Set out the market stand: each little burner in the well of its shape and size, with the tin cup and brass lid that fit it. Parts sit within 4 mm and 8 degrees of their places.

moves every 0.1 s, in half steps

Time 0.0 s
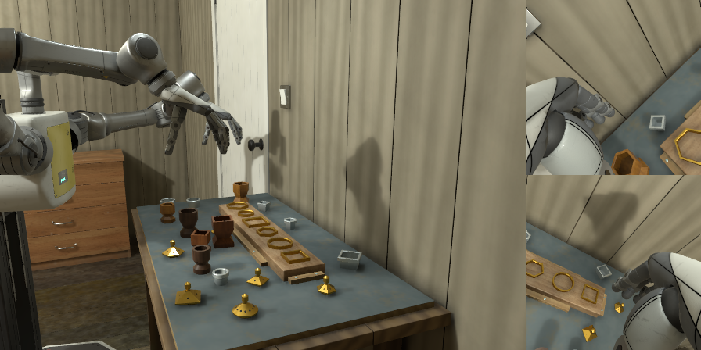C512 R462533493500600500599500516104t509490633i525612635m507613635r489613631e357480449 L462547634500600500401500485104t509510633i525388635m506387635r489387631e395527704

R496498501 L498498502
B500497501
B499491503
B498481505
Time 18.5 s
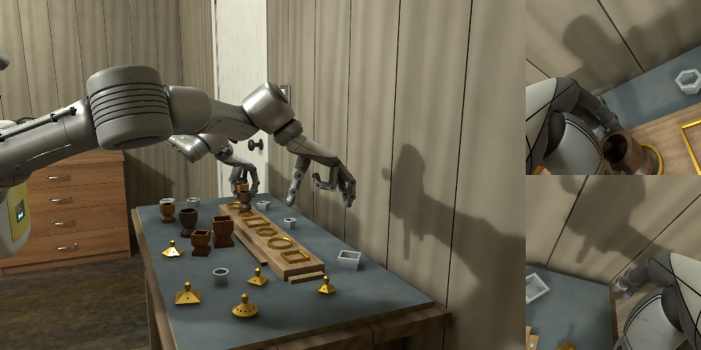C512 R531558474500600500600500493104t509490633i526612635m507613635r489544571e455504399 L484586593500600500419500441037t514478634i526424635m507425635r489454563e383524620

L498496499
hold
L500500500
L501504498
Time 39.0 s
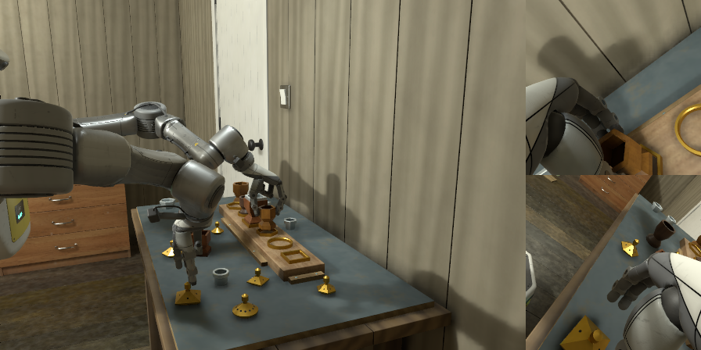C512 R459593462500600500465500594069t512508634i526593635m507593636r489544571e435513365 L503587547500600500406500465040t513480634i526424635m507424635r489453560e409524594

R497498501 Lt499490499i500503500
Rt500502500i500497500m500497500 L496498500t499490499
R497502501t501504500i500495500m500495500e507498509 L496502500t499490498
R497504501i500495500m500495500 L497506501t499490498i500504499
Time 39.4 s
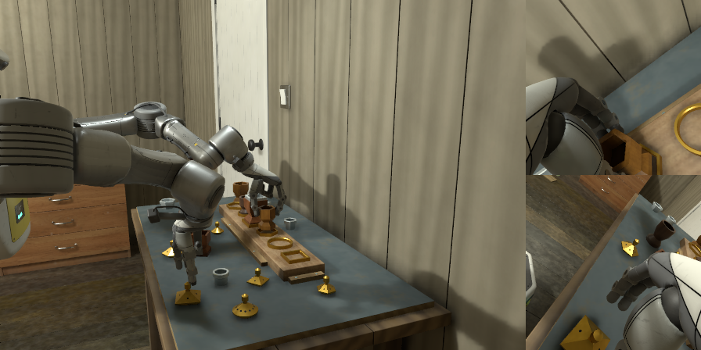C512 R459594462500600500465500594065t512509634i526590635m507591636r489544571e435513366 L503587547500600500406500465040t513480634i526424636m507424635r489453560e408524594

R497504501t501504500i500495500m500495500 L497510501t499490498
R497506501t501504500i500495500m500495500 L497510501t499491498
R497506501t501504500i500495500m500495500 L497508501t499490498
R497506501t501504500i500495500m500494500 L497506501t499490499
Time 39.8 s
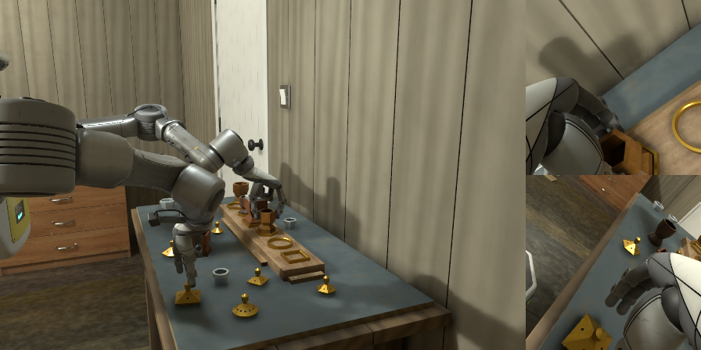C512 R459595462500600500465500594054t513514634i526584635m506584636r489544571e436513366 L503590547500600500406500465040t514480634i526424635m507424635r489453560e409526594

R497508501t501504500i500495500m500494500 L497504501t499490499
R497508501t501504500i500495500m500494500 L497502501t499490499
R497508501t501504500i500495500m500494500 Lt499490498
R497508501t501504500i500495500m500494500 L496500500t499490498
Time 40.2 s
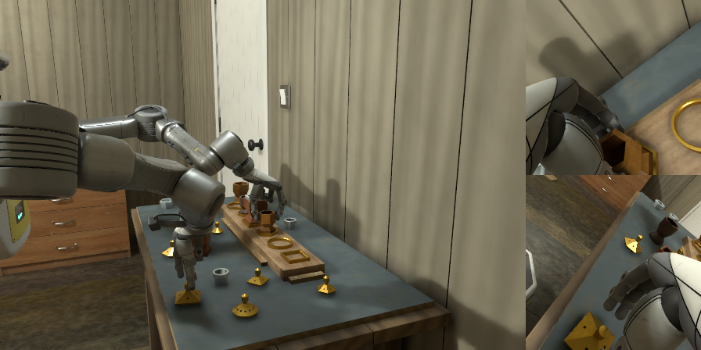C512 R459597462500600500465500594042t513519634i526578635m506577636r489544571e436514366 L503591547500600500406500465040t514480634i526424635m507424635r489453560e409526594

R497508501t501504500i500495500m500494500 Lt499490498
R497508501t501504500i500495500m500494500 Lt499490499
R497506501t501504500i500495500m500494500 Lt499490499
R497506501t501504500i500495500m500494500 Lt499490499
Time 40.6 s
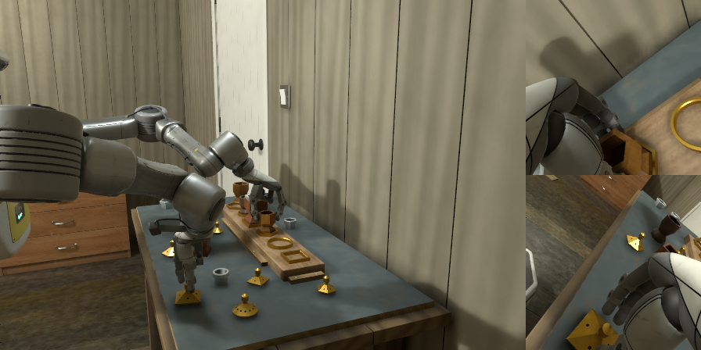C512 R459599462500600500465500594032t514523634i526572635m506570636r489544571e437515367 L503591547500600500406500465040t514480634i526424635m507424635r489453560e409526594

R497506501t501504500i500495500m500494499 Lt499490498
R497504501t501504500i500495500m500494499 Lt499490498
R497502501t501505500i500495500m500495500 Lt499490498
Rt501505500i500495500m500496500 Lt499490499
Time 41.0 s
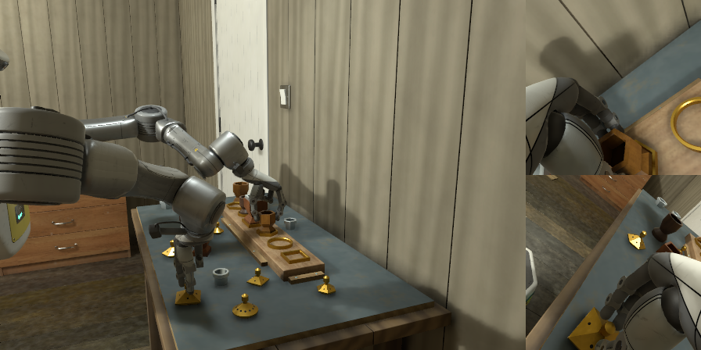C512 R459601462500600500465500594018t515529634i526565636m506561635r489544571e437516367 L503591547500600500406500465040t514480634i526424635m507424635r489453560e409526594

R496500500t501505500i500494500m500495500 Lt499490499
Rt501505500i500494500m500495500 Lt499490499
R497500501t501504500i500494500m500496500 Lt499490498
R497500501t500501500m500499500 Lt499490498
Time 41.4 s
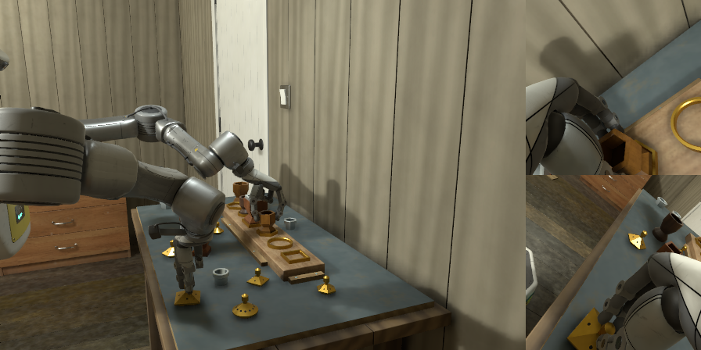C512 R459601462500600500465500594008t516534634i526559636m506557636r489544571e437516367 L503591547500600500406500465040t514480634i526424635m507424635r489453560e409526594

Rt500504499i499498499m500498499r500500499 Lt499490498
Rt500506498i499498498m500498498r500500497 Lt499490499
Rt501508498i499497498m500496498 Lt499490499
Rt501507499i499496499r500500497 Lt499490499
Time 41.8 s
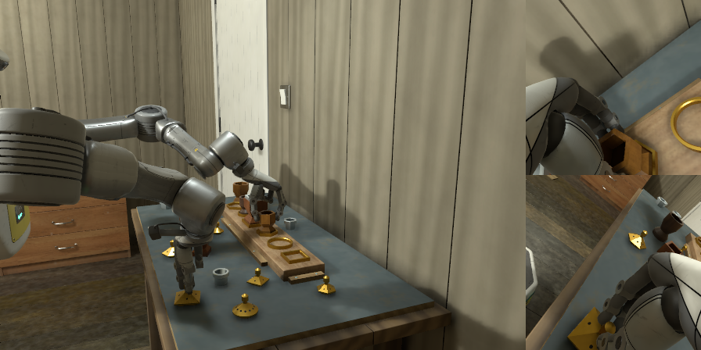C512 R459601462500600500465500594006t516535634i526558635m507556635r489544569e437516367 L503591547500600500406500465040t514480634i526424635m507424635r489453560e409526594

Rt500506499i499495499m500497499r500500497 Lt499490498
Rt500506499r500500497 Lt499490498
Rt500507498r500500497 Lt499490498
Lt499490499
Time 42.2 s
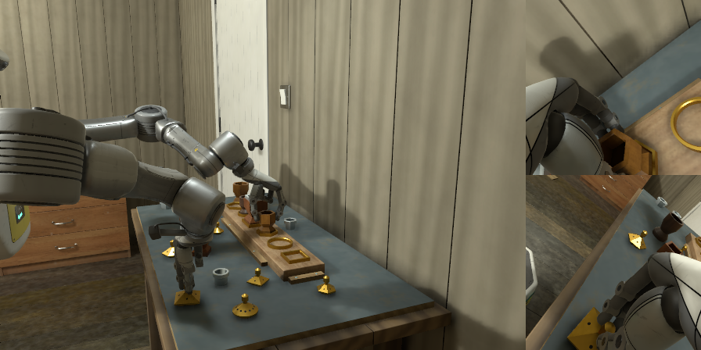C512 R459601462500600500465500594006t516535634i526558636m507556635r489544565e437516367 L503591547500600500406500465040t514480634i526424635m507424635r489453560e409526594

Rt500507498r500501498 Lt499490499
Lt499490499
R497496501 Lt500494499i499502500m500504499
R497486501 Lt500499500i500501500m500501500
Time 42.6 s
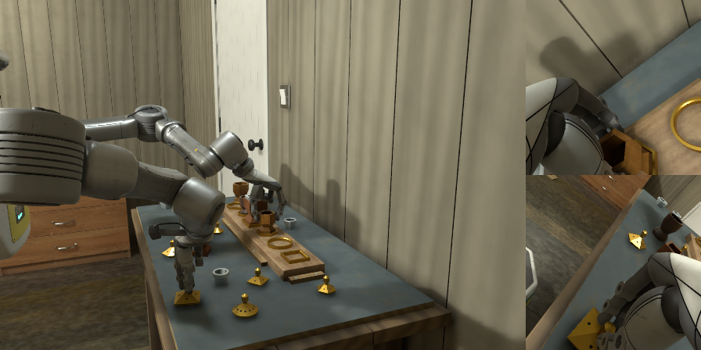C512 R459601462500600500465500594006t516535634i526558636m507556635r489545563e437516367 L503591547500600500406500465040t513480634i526424636m507424635r489453560e409526594

R498472506 L497500501t500501500i500499500m500499500
R504454519500502500500
R509442538500506500500 L497496503t500501500i500499500m500499500
R517444562500516500500t501508498i498495498m500497499r500501499e528480538 L497486503i500499500m500499500
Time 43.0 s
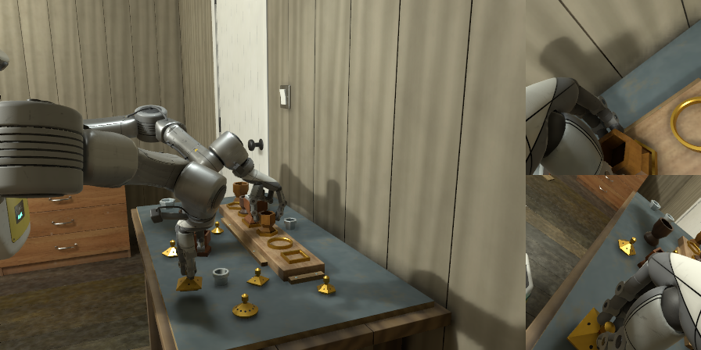C512 R460593466500600500467500594006t516535634i526558636m507556635r489545563e438513368 L503591547500600500406500465043t513482634i526423636m507423635r489453560e409527594

R525452582500526500500t501509498i498494498m500496499 L496470505t499504500i500496500m500496500
R528460590500532500500t501509498r500501498 L495450513t499506500i500491500m500491500r500502504e495468502
R527468592501536498500t501509498 L492436527500496500500t499508500i500488500m500488500r500501506
R525474591501536498500t501509498 L485438552500492500500t499509500i500488500m500488500r500501506
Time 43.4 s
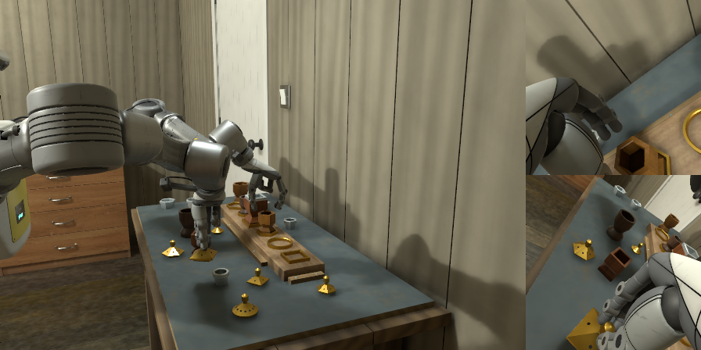C512 R466585482499600500485500599005t516535634i526558636m507555636r489546562e446509380 L502583549500600500406500465054t512487634i526416636m507416636r489455563e407520596

R525474591501536498500t501509498m499496498r500501499 L478446575500488500500t498510500i499489500m500489500r500501506
R525474593501538498500 L473462593499484502500t498510500i499490500m500490500r500502505e464478540
R527474593501538498500 L473476601499482502500t499506500e461484541
R527476592501538498500t501509497 L473486605500482500500t500501500e458494544
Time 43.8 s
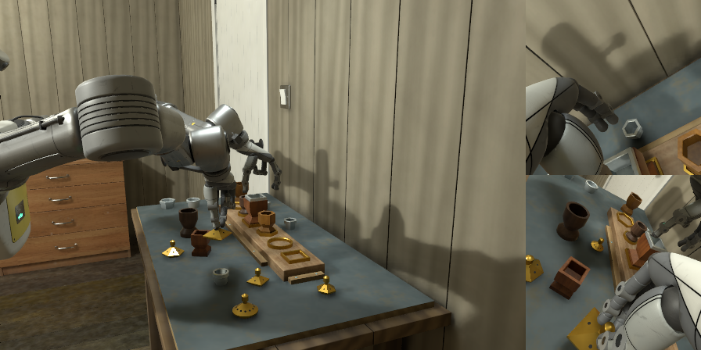C512 R473579504499600499516501599005t516535635i526558636m506555636r489547561e454507395 L497573568500600500411500454083t510500634i525401636m507401636r489457571e398515605

R528476590501536496500 L473494605500482500500e461502541
R527474592501536496500 L474498603500480500500e462506537
R527474592503538499500t500509497m500497498 L472502603500480500500e464506533
R526476589503538499500t500509497 L472504603502480501500e465506530
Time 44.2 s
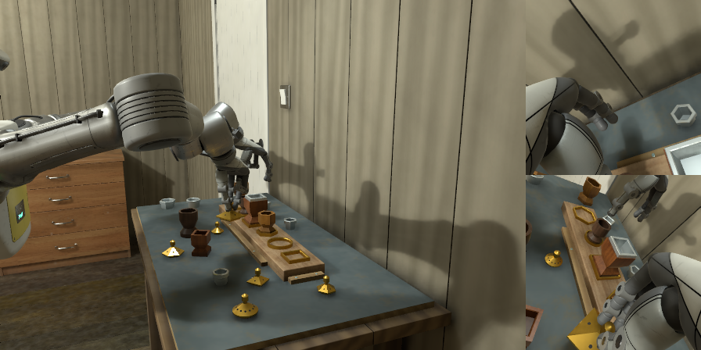C512 R479574524499600499543501590005t516536634i526558636m506555635r489547560e460507414 L492573591500600499419500442082t510499634i525400636m507400635r489457571e388515615

R526476589501536498500t500509498 L472506603502482501500e469508527
R528474590501536498500t500509498 L473506601500482500500e469508525
R528474590501538496500t500509498 L473504601500482500500e473504520
R528474590501538496500t500509498 L474504602502480501500
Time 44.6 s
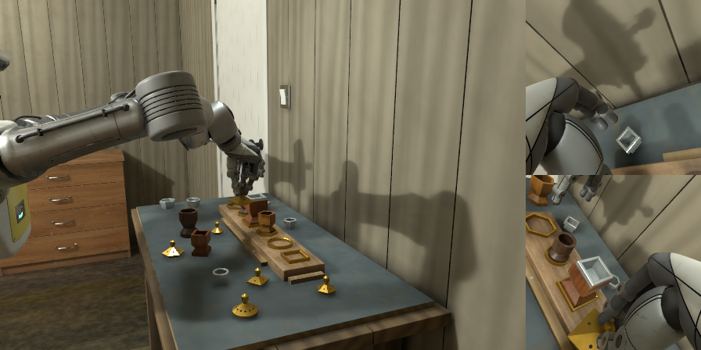C512 R485569541499600500563501578005t516536634i526558636m506555635r489547560e461505435 L487574611500600499427499432082t510499634i525400636m507400635r489457571e380516621

R529476588501536498500t500509498 L473504601502480501500
R529480588501530498500t500509498e481500617 L473506601501480498500
R526490583501524498500t500509497 L473506599501482498500
R520504565501516498500t500509497 L474508597502484501500
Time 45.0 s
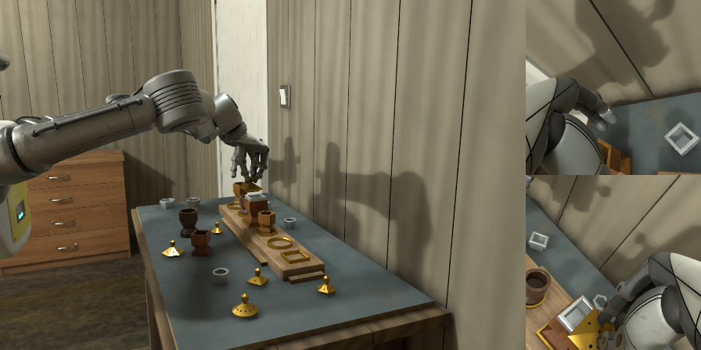C512 R492565563499600500581501558005t516536635i526558636m506555635r489547560e458505459 L481577637500600499439499421082t510499634i525400636m507400635r489457571e374518625

R514516542t500509497 L477514588502488501500e496514505
R508522518501502496500t500509498 L483524566503492499500e499516504
R503518503t500509498 L487530544503494499500
R499508497t500509498m500497499 L492528521
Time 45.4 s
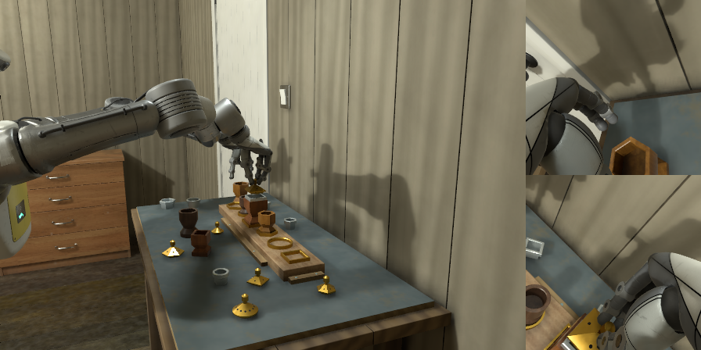C512 R494569570500600500583500556005t516536634i526558636m506555635r489547560e456508466 L477582653500600500444500417082t510499634i525400636m507400635r489457571e372521626

Rt500509498 L496518505
Rt500509497 L496508499
R500498496t500509497 L497500497500500500500
Rt500509497
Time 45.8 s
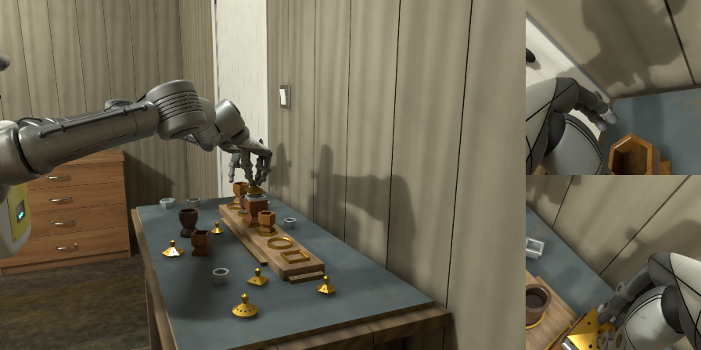C512 R494570570500600500583500556005t516536634i526558636m507555636r489547560e457509466 L477585654500600500445500417082t510499634i525400636m507400635r489457571e372522627

Rt499509497
Rt499509497
Rt499508497
R498496495t499508498 L500494496
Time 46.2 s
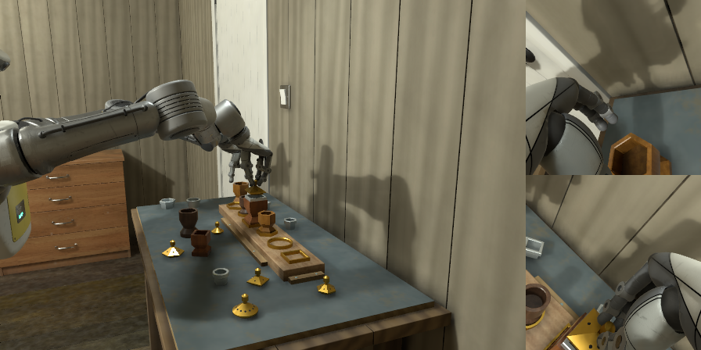C512 R494570569500600500583500556005t516536634i526558636m507555636r489547560e457509466 L477585654500600500445500417082t510499634i525400636m507400635r489457571e372522627

R498496493t499509498 L500494494
Rt499509498
Rt499509498
Rt499509497
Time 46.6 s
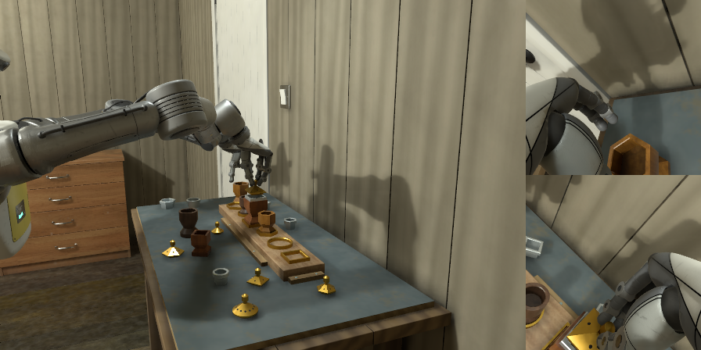C512 R494570569500600500583500556005t516536634i526558636m507555636r489547560e457509465 L477585653500600500445500417082t510499634i525400636m507400635r489457571e372522627

Rt499509497
Rt499509497 L498500495i500501500m500503500
R497498497500498500500t499509498 L498508495t500498500i500503500m500505500
R497500497501494498500t499509498 L499514497
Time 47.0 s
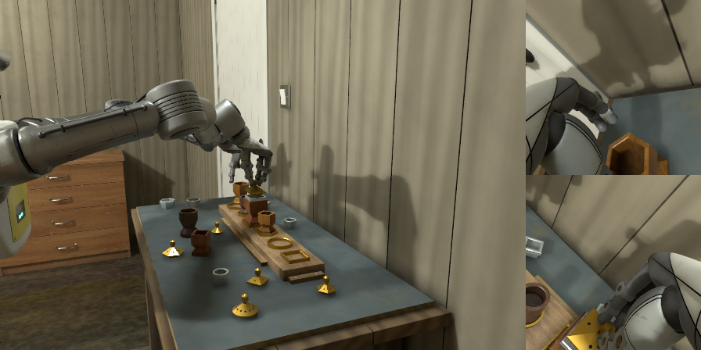C512 R494570569500600500583500556005t516536634i526558636m507555636r489547560e457509465 L477585653500600500445500417081t510499634i525400636m507402635r489457571e372523627

R497504497503494497500t499509498 L499520497i500503500m500505500
R497506497503496499500t499509497 L499522497t500498500i500503500m500505500
R497508497t499509497 L498520495i500503500m500505500
R499508497t499509497 L497518497i500503500m500505500
